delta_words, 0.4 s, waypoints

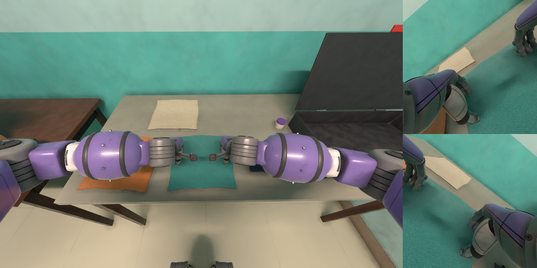R 95 488 308, 0 100 1, -2 -1 100, 49, tips 15 15 125, 21 79 126, 4 79 125, -13 79 121. L -91 488 303, 0 100 1, 2 1 -100, 50, tips 15 -14 125, 21 -79 125, 4 -80 125, -13 -80 122. Base. Head 0 49. Camera 519, 0 75 66, 100 0 0

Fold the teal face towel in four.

R down 12 close 1t500500500i500501500m500499500r500500500 L down 11 tipaway 0 open 1t500500499i500501501r500500500 B500500500
